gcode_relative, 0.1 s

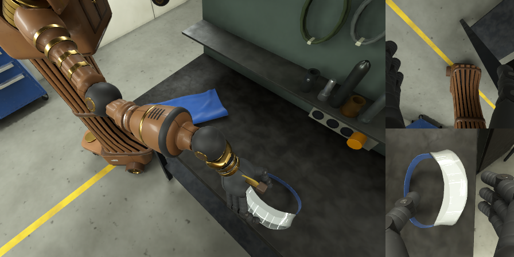R 722 -708 115, 55 -30 -78, -61 -78 -14, 80, tips 0 -50 145, 23 48 147, 0 48 147, -23 48 147. L 699 237 112, 0 0 -100, 0 -100 0, 126, tips 0 76 145, 23 -74 147, 0 -74 147, -23 -74 147. Camera 591 -869 696, -7 56 -83, 100 2 -7

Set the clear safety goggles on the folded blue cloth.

T1 G91 G1 X2.0 Y-3.7 Z-1.7 A-1.4 B-0.4 C-0.1 S80.0
